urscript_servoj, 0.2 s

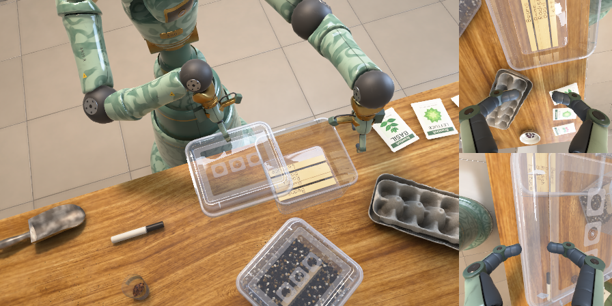R joints 55 11 -59 107 37 -100 68, 400 52 163, 36 19 -91, 93 0 36, 24, tips 0 -19 85, 0 16 85. L joints 76 30 -36 47 46 -108 -13, 525 302 208, 0 0 -100, -97 26 0, 32, tips 0 22 84, 0 -21 85. Torso joints 366. Camera 899 -19 1012, -47 7 -88, 29 95 -8
servoj([0.9671, 0.1995, -1.0322, 1.8716, 0.6489, -1.7517, 1.1868]) # right
rq_move(180) # right
set_thumb([0.000, -0.019, 0.085]) # right
set_index([0.000, 0.016, 0.085]) # right
servoj([1.3231, 0.5265, -0.6235, 0.8277, 0.8052, -1.8815, -0.2292]) # left
rq_move(157) # left
set_thumb([0.000, 0.022, 0.084]) # left
set_index([0.000, -0.021, 0.085]) # left
set_torso([0.366])

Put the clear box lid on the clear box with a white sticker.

servoj([1.0041, 0.0338, -1.0788, 1.7101, 0.5937, -1.7328, 1.2120]) # right
rq_move(224) # right
set_thumb([0.000, -0.008, 0.079]) # right
set_index([0.000, 0.000, 0.076]) # right
servoj([1.3234, 0.5607, -0.6176, 0.8123, 0.8075, -1.8742, -0.2723]) # left
rq_move(156) # left
